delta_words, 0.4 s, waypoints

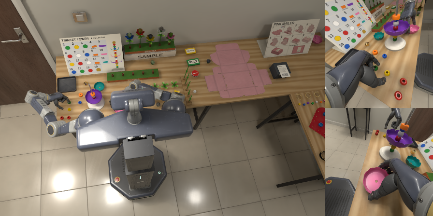R -179 1660 732, -3 93 -38, -100 0 8, 89, tips 15 -9 124, 21 95 125, 4 95 125, -12 89 121, -28 91 109. L -549 1626 718, 35 90 -24, -57 0 -82, 28, tips 15 -17 125, 15 -77 126, 6 -43 74, -9 -40 66, -21 -40 59. Base. Camera 1685, 8 91 40, 100 -8 0

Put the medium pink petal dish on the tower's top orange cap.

R left 2 up 46 away 5 tipaway 0 close 15t499509502i500495501m500498500r500499500l500499500 L right 0 open 1t500500500i500500500m500499500l500500500 B500500500
